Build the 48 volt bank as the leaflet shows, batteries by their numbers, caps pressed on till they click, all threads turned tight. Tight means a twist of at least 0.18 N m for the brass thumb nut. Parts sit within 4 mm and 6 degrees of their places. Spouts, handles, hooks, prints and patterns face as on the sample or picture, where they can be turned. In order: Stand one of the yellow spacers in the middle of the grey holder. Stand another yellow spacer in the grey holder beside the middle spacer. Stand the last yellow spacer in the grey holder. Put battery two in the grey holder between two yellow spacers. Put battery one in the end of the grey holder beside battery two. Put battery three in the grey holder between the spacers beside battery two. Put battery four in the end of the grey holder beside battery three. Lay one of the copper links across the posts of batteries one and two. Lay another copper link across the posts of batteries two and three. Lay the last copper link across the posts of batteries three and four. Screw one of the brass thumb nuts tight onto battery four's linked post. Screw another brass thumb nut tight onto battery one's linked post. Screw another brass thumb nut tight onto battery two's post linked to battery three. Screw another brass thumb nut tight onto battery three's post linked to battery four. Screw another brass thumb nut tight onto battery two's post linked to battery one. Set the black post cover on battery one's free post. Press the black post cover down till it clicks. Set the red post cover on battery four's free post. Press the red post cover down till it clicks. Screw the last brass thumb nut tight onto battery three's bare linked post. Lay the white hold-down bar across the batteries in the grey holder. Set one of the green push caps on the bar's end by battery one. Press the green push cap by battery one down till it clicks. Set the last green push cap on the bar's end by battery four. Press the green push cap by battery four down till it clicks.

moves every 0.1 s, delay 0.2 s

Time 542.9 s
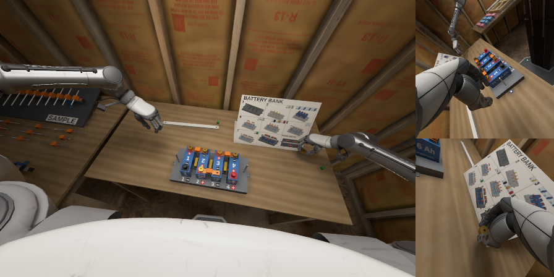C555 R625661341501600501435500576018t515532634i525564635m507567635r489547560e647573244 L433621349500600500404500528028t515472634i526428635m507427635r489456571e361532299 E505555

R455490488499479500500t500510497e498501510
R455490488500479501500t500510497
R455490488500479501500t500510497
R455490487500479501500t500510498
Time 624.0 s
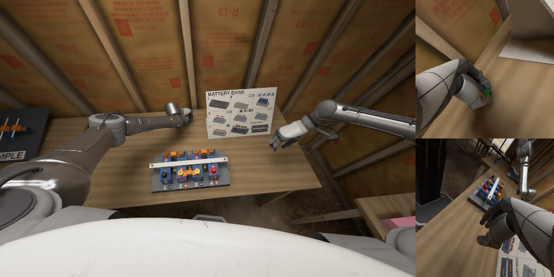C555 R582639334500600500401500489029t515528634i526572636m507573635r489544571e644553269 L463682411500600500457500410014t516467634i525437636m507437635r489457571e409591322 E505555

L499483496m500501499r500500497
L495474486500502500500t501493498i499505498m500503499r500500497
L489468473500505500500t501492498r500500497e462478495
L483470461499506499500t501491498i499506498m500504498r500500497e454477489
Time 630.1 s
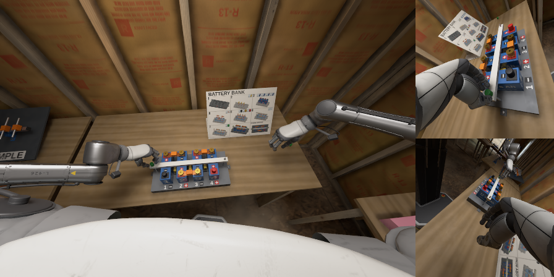C555 R582639334500600500401500489029t515528634i526572636m507573635r489544571e644553270 L428650320500600500422500438021t516468634i525431636m507431635r489457570e345552266 E505555

L500497499
hold
Lt500498500i500502500m500501500
Lt501494500i500505500m500504500
Li500505500
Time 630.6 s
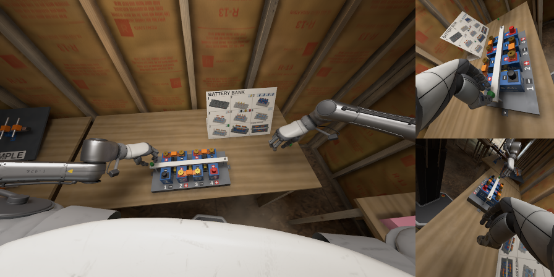C555 R582639334500600500401500489029t515528634i526572636m507573635r489544571e644553270 L428648320500600500422500438021t516468634i525431636m507431635r489456571e345550266 E505555

Lt501495500i500506500m500504500
Lt501495500i500506500m500504500
Lt501496500i500506500m500504500
Lt501495500i500506500m500505500
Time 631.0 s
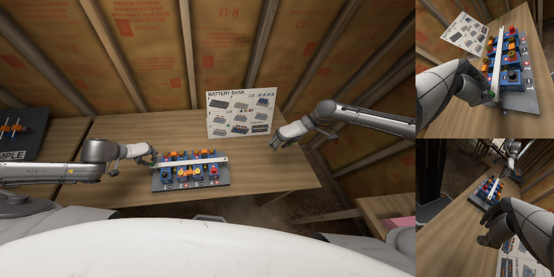C555 R582639334500600500401500489029t515528634i526572636m507573635r489544571e644553270 L428649320500600500422500438009t517461634i525437636m507436635r489456571e345550266 E505555

Lt501495500i500505499m500505500
Lm500505500
L500502499t500499500m499500500
L500506499t501489496i498507498m499504498r500500499
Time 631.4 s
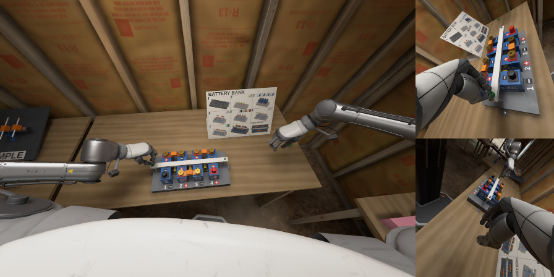C555 R582639334500600500401500489029t515528634i526572636m507573635r489544571e644553270 L428649320500600500422500438000t517456635i526443636m507441635r489456571e345550266 E505555

L500509499t503475489i497513495m499510494r500500497
L500509498t504470486i496516494m499513494
L500512499t503470486m499510495r500500497
L501514500t503471485i494515493r500500497
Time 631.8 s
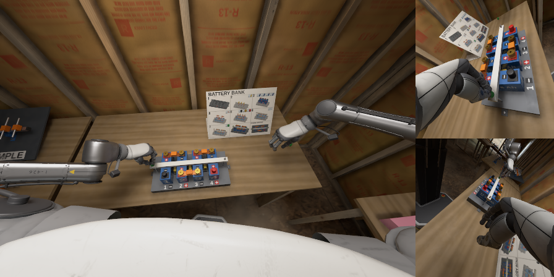C555 R582638335500600500401500489029t515528634i526572636m507573635r489544571e644553271 L427650320500600500422500438000t518454634i526445635m506447632r489456569e345552267 E505555

L502514500t504470485m500506496r500500497
Lt504469484i494516492r500500497
Lt504468483i498519491m500506496r500499497
Lt504466482
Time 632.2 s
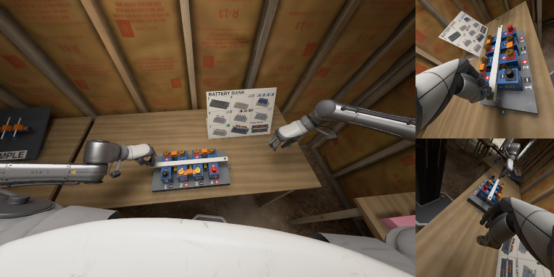C555 R582639335500600500401500489029t515528634i526572636m507573635r489544571e644553272 L428651320500600500421500438000t518454634i523444636m506451631r489456566e345553268 E505555

Lt504466482r500499498
Lt504466481i495518491r500499498
Lt504465480m498507495
L500514505t505464480i495519491m498508495r500499499
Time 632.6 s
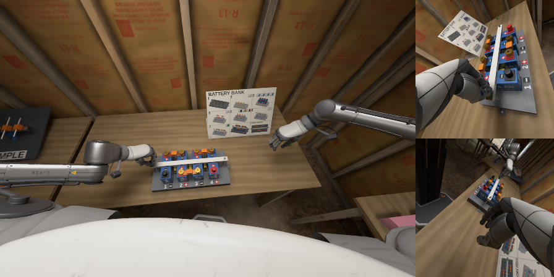C555 R582639336500600500401500489029t515528634i526572636m507573635r489544571e644553273 L428651320500600500422500438000t518453633i525446635m507451631r489455562e345553268 E505555

L500516505t505463479i495520490
Lt505462479m499508495
L500516505t505463479r500499499
Lt505463479
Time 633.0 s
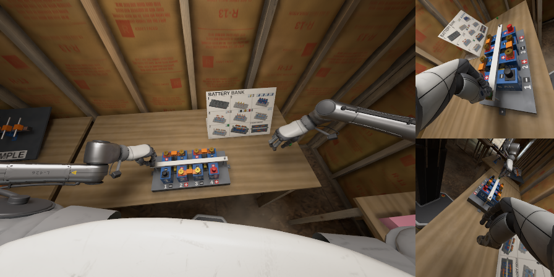C555 R582638336500600500401500489029t515528634i526572636m507573635r489544571e644553273 L427652320499600500422500438000t518453633i526446635m506453630r489454561e345553269 E505555

Lt505463479
Lt505463479
Lt505463479
L501514506t505463479
L501504506t505463479
L501493505t505463479
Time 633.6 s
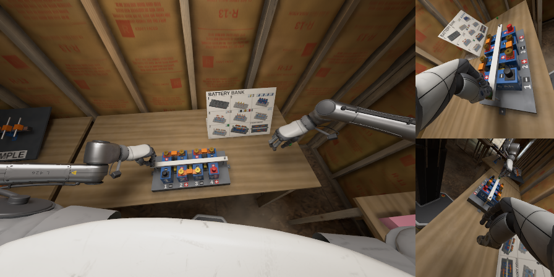C555 R582638336500600500401500489029t515528634i526572636m507573635r489544571e644553273 L427651320499600500422499438000t518452633i526446635m506455628r489453560e345553269 E505555

L501484505t505464479
L502479503t505464479
L501485498t503473485i494519491m500501500
Lt503473485m500500501r500500501
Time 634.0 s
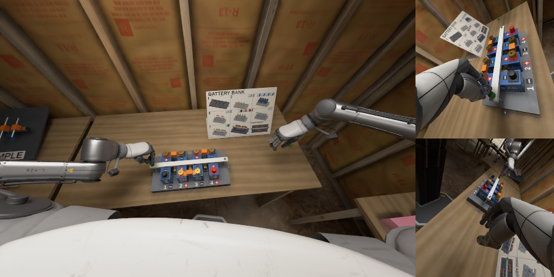C555 R582638335500600500401500489029t515528634i526572636m507573635r489544571e644553270 L428646320500600499422499438000t519448632i527443636m505458627r489453560e345548265 E505555

Lt503473485r500501501
Lt503474486i493518492
Lt502476486i492517492
Lt502476487i494520491
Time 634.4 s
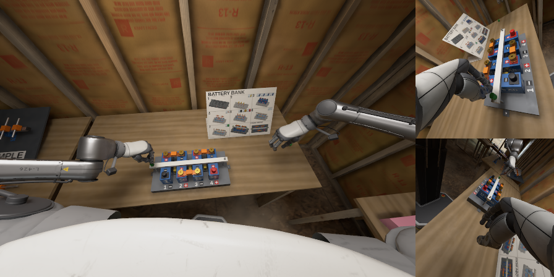C555 R582638335500600500401500489029t515528634i526572636m507573635r489544571e644553271 L428645320500600500422500438000t519446631i529443636m505457628r489454561e345547266 E505555

L500500500t505479488i502522491m500499500r500499498
L500500499t503486492i500518493m500496502
L500500499t501497497i496511496m501493504r500499497
Lt500502499i502510497m501491505
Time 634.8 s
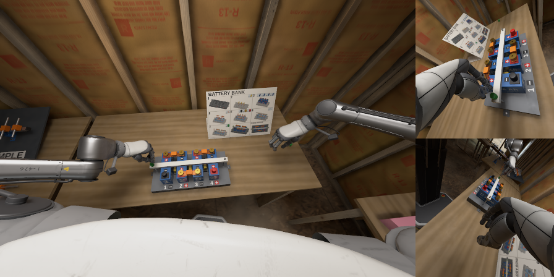C555 R582638334500600500401500489029t515528634i526572636m507573635r489544571e644553270 L427645320500600500422500438000t519445631i523438637m505456628r489453560e345547266 E505555

Lt499507501i500506499m501490505r499499499
Li499504499m501492504r500501503
R502501501500502500500t500501500i500499500m500499500 L498496500r500502504
R507504503500505500500 L493489502500498500500r500502505
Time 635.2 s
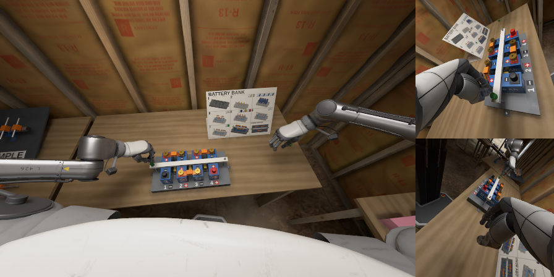C555 R582638334500600500401500489029t515528634i526572636m507573635r489544571e644553270 L428645320500600500422500438000t519449631i527441637m506450632r489453558e345547266 E505555

R514508507500509500500t500501500 L483482506500496500500t499504501i500499500m500493503r500501504
R521513512500513500500 L469477512500494500500t498512502i501491502m500486504r500501505
R525516516501516500500 L459476518500493500500t496521502i502484502m500479504r500501506
R527517519501518500500 L454477521500492500500t497520500i501481501m500482501r500501506
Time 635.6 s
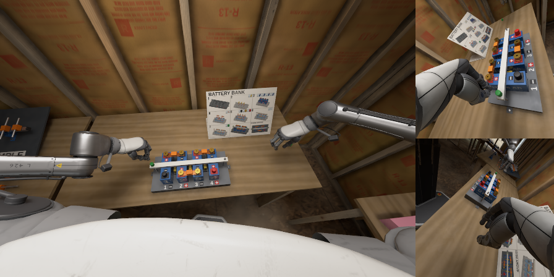C555 R587642338500600499400500501027t515529634i526572636m507572635r489544571e645554269 L420638323500600500425500434000t518455632i526443636m506444634r489455565e345538263 E505555

R529518519500519499500 L452478521500492500500t498512500i500485500r500501505
R529518519500519499500 L450478522500491500500i499489499
R529518519501519500500e498508502 L451479522500491500500i499497498r500500501
R529518519501520500500e497508504 L453480520500492501500t500499501i499501498
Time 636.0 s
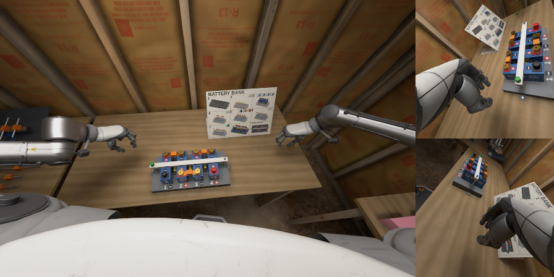C555 R599650346500600499404500527027t515529634i526572636m507572635r489544571e645558268 L401629333501600500433500426033t515474633i527424638m506426635r489457571e346523258 E505555

R529518519501520499500 L461482516500493501500
R529518519501519499500 L471486511500495501500
R529518519501519499500 L482492506499497501500
R529518519501519500500 L492496503t500499500i500501499m501501500
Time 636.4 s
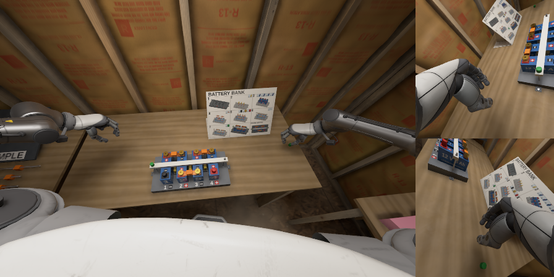C555 R610657353500600499414500550027t515529634i526572636m507572635r489544571e644561269 L385623340501600500440501420032t515474634i526425636m506426635r489456571e347518255 E505555

R529519519501519500500
R528520519501519499500 L501499499500500500500i500501500
R525521516501517499500
R519520512501513499500e490514513 L500500498
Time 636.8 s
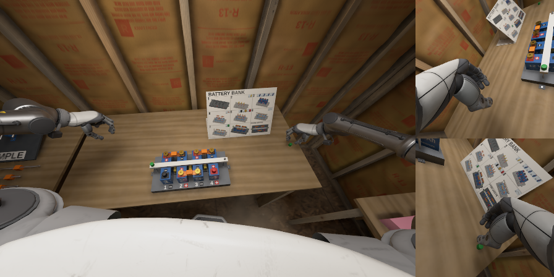C555 R622665362499600499430500572027t515529634i526572636m507572635r489544571e641567272 L382621341500600499442500419030t515473634i526426635m507426635r489456571e347517255 E505555

R512518508501508499500
R506514504
R501509500 L500499499
hold
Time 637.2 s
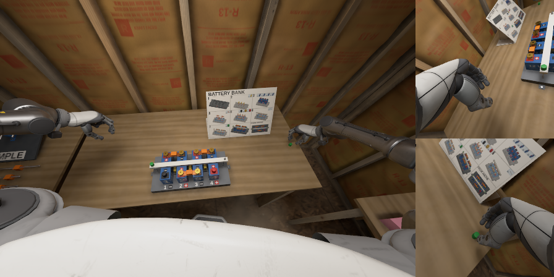C555 R629673367500600500443500582027t515529634i526572636m507572635r489544571e638572276 L382621341500600499442500419030t515473634i526427636m507427635r489456571e347517254 E505555

R499500499500500500500
R500499499
hold
hold
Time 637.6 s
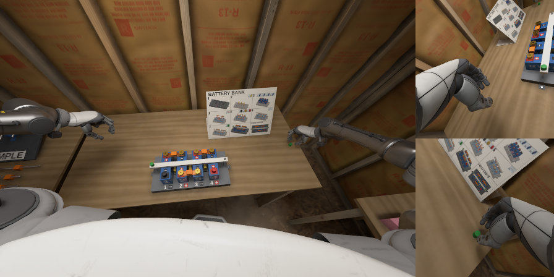C555 R629675367500600500443500582027t515529634i526572636m507572635r489544571e637574276 L382621341500600499442500419030t515473634i526427636m507427635r489456571e347517254 E505555

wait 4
L500498498
hold
hold
hold
R500507498
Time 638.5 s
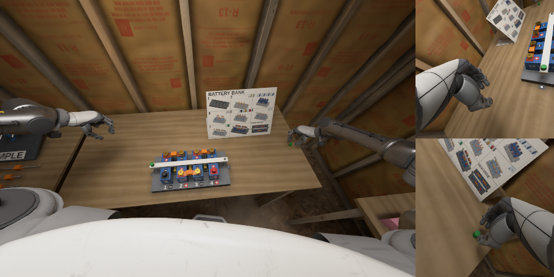C555 R629675367500600500443500582027t515529634i526572636m507572635r489544571e637574276 L382621341500600499442500419030t515473634i526427636m507427635r489456571e347517254 E505555

R501514498
R501517498
R501514499t500502500i500498500m500498500
R500509498t501506500i500494500m500495500
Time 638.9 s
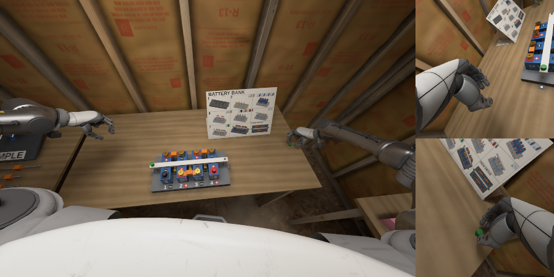C555 R629679367500600500443500582027t515529634i526572636m507572635r489544571e634578277 L382621341500600499442500419030t515473634i526427636m507427635r489456571e347517254 E505555

R500503499
Rt501505500i500494500m500495500
Rt501505500i500494500m500495500
R500499499t501505500i500494500m500495500
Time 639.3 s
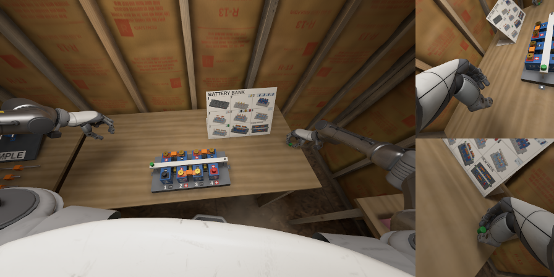C555 R629682366500600500443500582016t516535635i526566636m507567635r489544571e633581277 L382621341500600499442500419030t515473634i526427636m507427635r489456571e347517254 E505555

Rt500500499i500499500m500495500
Rt500500499m500495500
Rt501507498i499495498m500499499
Rt502513497i499493498m500499498r500500497 L501499498
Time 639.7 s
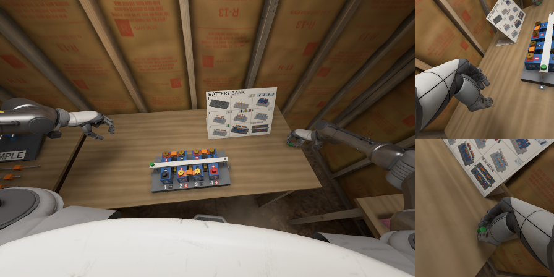C555 R629682367500600500443500582013t516534635i526564636m507562636r489544571e633581278 L382621341500600499442500419030t515473634i526427636m507427635r489456571e347517254 E505555

R500498498t502513497m500499498
R500492498t501511497m500497498r500500497
R498486498500499500500t501509498i498493498r500500497
R487480496500494500500t501509498m500496499r500500497
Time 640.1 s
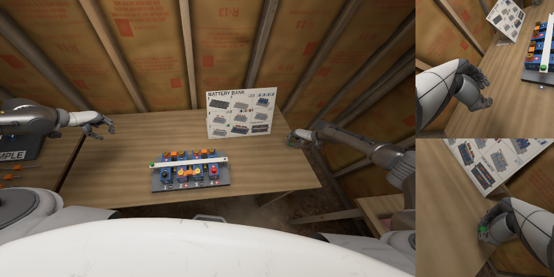C555 R629681366500600500443500582010t516537634i527563636m507563635r489544568e634580277 L382621341500600499442500419030t515473634i526427636m507427635r489456571e347517254 E505555

R476478491500489500500e509482497
R464479486500485500500t501510497i499493498r500501497e509481497
R456481484500482500500t501512496i499492497m500496498e506484498
R452483483500481500500t501513496m500495498r500501497e504488499
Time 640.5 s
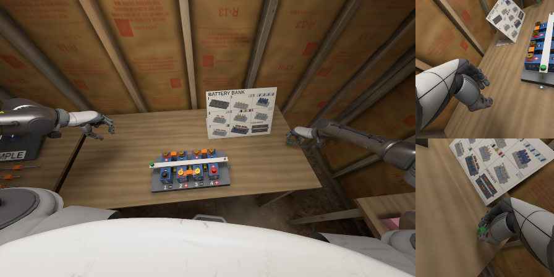C555 R620673363501600500432500574010t516537635i526563636m507563635r489544565e638572275 L382621341500600499442500419030t515473634i526427636m507427635r489456571e347517254 E505555

R451484483500481501500t501513496i498492497r500501497e502490501
R451484483499481501500t501513496
R451484482499480501500t501513496r500501498 L500499499
R451484482500480501500t501513496
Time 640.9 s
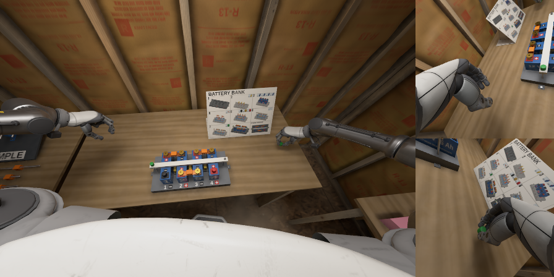C555 R603667358501600501417500556010t516537634i527562636m507562635r489545561e640568275 L382621341500600499442500419030t515473634i526427636m507427635r489456571e347517254 E505555

R451485482500481501500
R451484483499481500500e493494515
R451484483499481500500
R452485482499481501500
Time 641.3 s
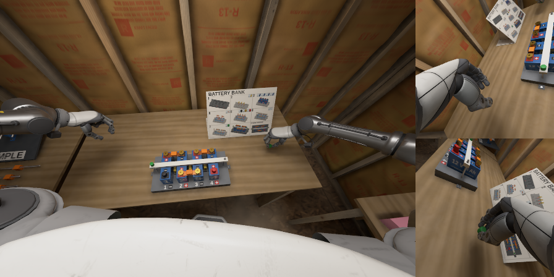C555 R583661350500600501405500530010t516537634i526562636m507562635r489546560e639566277 L382621341500600499442500419030t515473634i526427636m507427635r489456571e347517254 E505555

R452485482500481501500
R452484483500481500500t501512497
R451485482500481500500t501511497i498493498m499496498e484501523
R452485483500481501500t501509497m499497498e481500526
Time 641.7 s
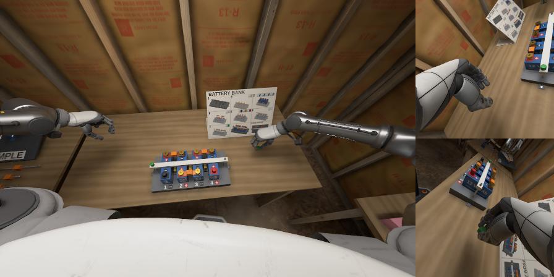C555 R560654343501600501400501500010t516537635i526562636m507562635r489546560e635565285 L382621341500600499442500419030t515473634i526427636m507427635r489456571e347517254 E505555

R452484483499481501500t501510497
R452484482499481500500m500497499
R453485482500482500500
R453487482500482501500
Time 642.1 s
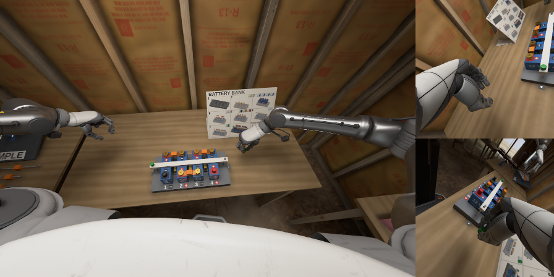C555 R542649337500600500403500476010t516537634i526562636m506562635r489546560e629564293 L382621341500600499442500419030t515473634i526427636m507427635r489456571e347517254 E505555

R456490483500483501500
R466497487500488500500e473504522
R478505491500493500500
R490510495
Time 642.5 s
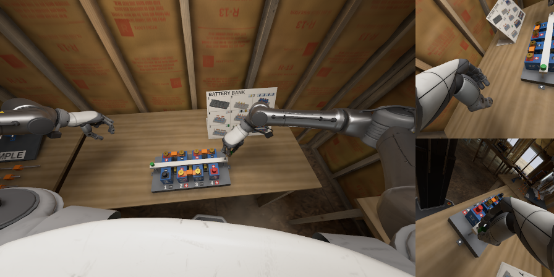C555 R523644330500600501412500452010t516537634i526563636m506562635r489546560e618566303 L382621341500600499442500419030t515473634i526427636m507427635r489456571e348517254 E505555

R498510497
R501506498
R501502499
hold
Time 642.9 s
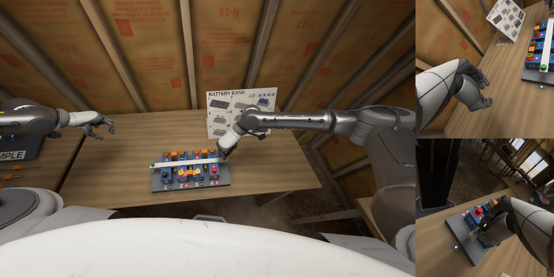C555 R519648328500600500414500449010t516537635i526562636m506562635r489546560e613569307 L382621340500600499442500419030t515473634i526427636m507427635r489456571e348517254 E505555

hold
hold
hold
hold
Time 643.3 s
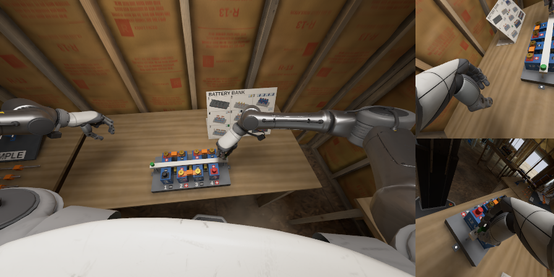C555 R519648328500600500414500449010t516537634i526562636m506562635r489546560e613569307 L382621341500600499442500419030t515473634i526427636m507427635r489456571e348517254 E505555

hold
hold
R502499499
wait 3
R502502498
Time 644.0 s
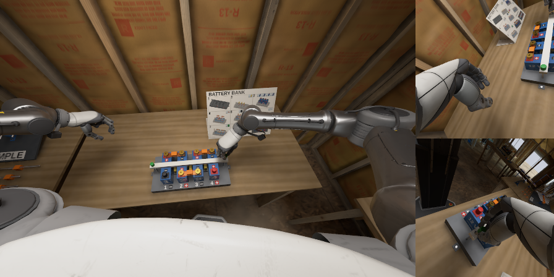C555 R519648329500600500414500449010t516537635i526562636m506562635r489546560e613569307 L382621341500600499442500419030t515473634i526427636m507427635r489456571e348517254 E505555

R502504497
R501505497
R501505498
R501506499
R501506499
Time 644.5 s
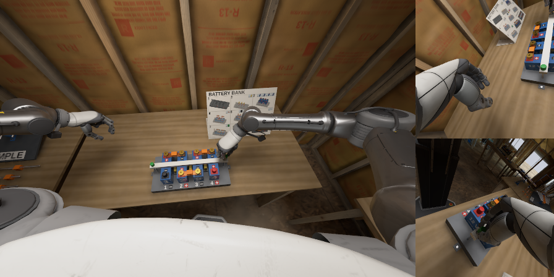C555 R519650328500600500414500449010t516537634i526562636m506562635r489546560e613571306 L382621341500600499442500419030t515473634i526427636m507427635r489456571e348517254 E505555

R501507499
R501506498
R501504498
Rt501509498m500497499r500500501
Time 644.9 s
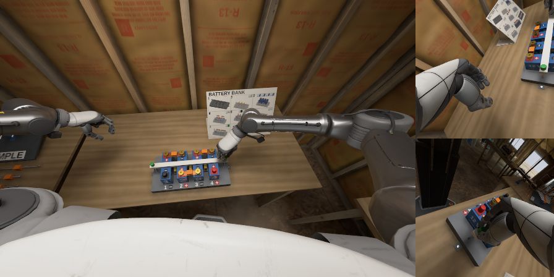C555 R519653328500600500414500449010t516537634i526563636m506562635r489546560e612572306 L382621341500600499442500419030t515473634i526427636m507427635r489456571e348517254 E505555

R501500499t501511497i498492497
Rt501512497m500496498
Rt501509498i499494498m500497499
Rt500503499i500498499m500499499
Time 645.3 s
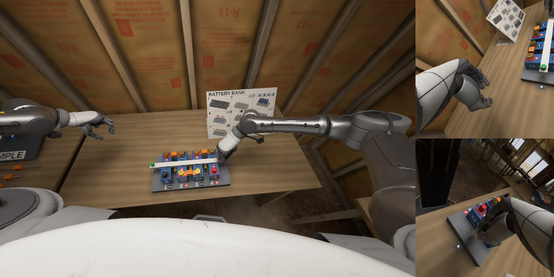C555 R519654328500600500414500449010t516537635i526562636m506562635r489546561e612573306 L382621341500600499442500419030t515473634i526427636m507427635r489456571e348517254 E505555

Rt500499500i500501500m500501500
hold
Rt500499500i500501500m500501500
Rt500499500i500501500m500501500
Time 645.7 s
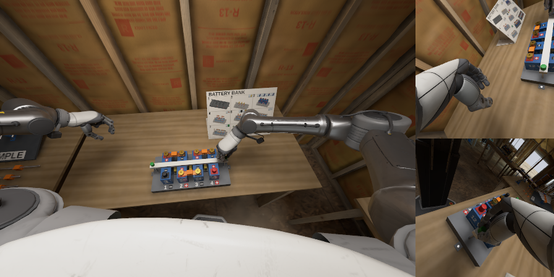C555 R519654328500600500414500449011t516536635i526563636m506563635r489546561e612573306 L382621341500600499442500419030t515473634i526427636m507427635r489456571e348517254 E505555

Rt499497500i500503500m500503500
Rt499495500i499507500m500506500r500499503
Rt500497499i499505499m500505500r500499505
Rr500498507
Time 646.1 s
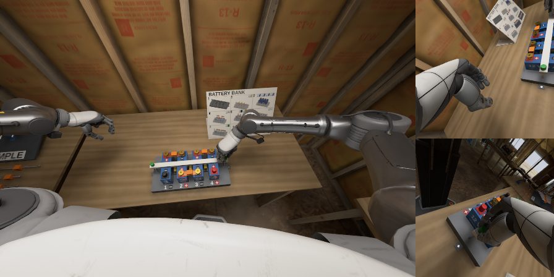C555 R519654328500600500414500449016t516533635i526566636m506566635r489546561e612573306 L382621341500600499442500419030t515473634i526427636m507427635r489456571e348517254 E505555

Rt500501500r500499506
R501494498i500499500r500499505
R500489498
R500487498
